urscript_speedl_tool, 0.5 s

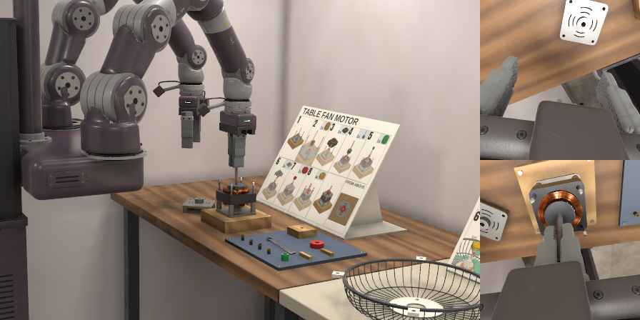R -2 343 1815, 0 100 0, 49 0 -87, 8. L -124 320 1989, 0 100 0, -14 0 -99, 94. Base. Camera 493, 0 18 98, 100 -2 0

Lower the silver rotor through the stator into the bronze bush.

speedl(in_tool([-0.001, -0.001, 0.025, 0.00, 0.00, 0.00]), a=5) # right
rq_move(255) # right
speedl(in_tool([0.000, 0.000, 0.000, 0.00, 0.00, 0.00]), a=5) # left
rq_move(1) # left
set_base([0.000, 0.000, 0.000])
